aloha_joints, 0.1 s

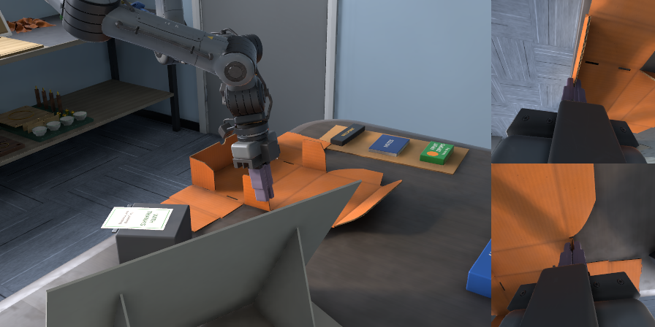R joints 68 10 -91 47 -61 -19 122, 627 -109 42, 21 0 -98, 0 -100 0, 6. L joints 1 -4 -19 102 4 -102 105, 423 83 61, 2 -9 -100, 100 0 2, 3. Torso joints 452. Base. Camera 1284 -1003 631, -56 71 -42, 79 61 -3
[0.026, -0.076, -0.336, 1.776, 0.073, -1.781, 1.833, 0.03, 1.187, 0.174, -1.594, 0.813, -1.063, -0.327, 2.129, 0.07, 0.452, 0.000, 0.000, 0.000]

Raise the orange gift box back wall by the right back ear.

[0.026, -0.077, -0.334, 1.771, 0.075, -1.779, 1.836, 0.00, 1.136, 0.310, -1.550, 1.091, -0.975, -0.524, 2.178, 0.00, 0.454, 0.000, 0.000, 0.000]
